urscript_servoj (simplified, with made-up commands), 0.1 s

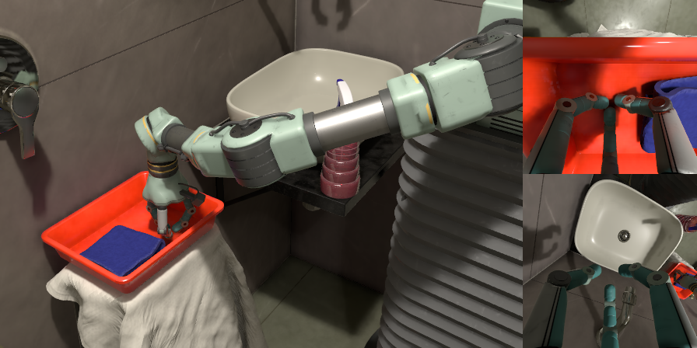R joints 123 19 -108 50 -111 133 71, 591 -198 1166, 0 0 -100, 0 100 0, 30, tips 0 -23 147, 20 12 147, -20 12 147. L joints 64 40 -75 55 102 -92 -16, 586 389 701, 0 0 -100, -54 84 0, 10, tips 0 16 142, 9 -5 140, -10 -6 140. Torso joints 308. Camera -185 1056 1482, 52 -66 -54, -79 -61 -1
right: servoj([2.1471, 0.3300, -1.8822, 0.8719, -1.9408, 2.3223, 1.2381])
right: rq_move(201)
right: set_thumb([0.000, -0.023, 0.147])
right: set_index([0.020, 0.012, 0.147])
right: set_middle([-0.020, 0.012, 0.147])
left: servoj([1.1196, 0.6905, -1.3025, 0.9584, 1.7809, -1.6130, -0.2738])
left: rq_move(238)
left: set_thumb([0.000, 0.016, 0.142])
left: set_index([0.009, -0.005, 0.140])
left: set_middle([-0.010, -0.006, 0.140])
set_torso([0.308])

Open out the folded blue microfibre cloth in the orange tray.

right: servoj([2.1477, 0.3293, -1.8823, 0.8710, -1.9408, 2.3227, 1.2379])
right: rq_move(200)
left: servoj([1.1182, 0.6918, -1.3017, 0.9599, 1.7806, -1.6102, -0.2758])
left: rq_move(171)
left: set_thumb([0.000, 0.035, 0.148])
left: set_index([0.026, -0.015, 0.147])
left: set_middle([-0.026, -0.015, 0.147])
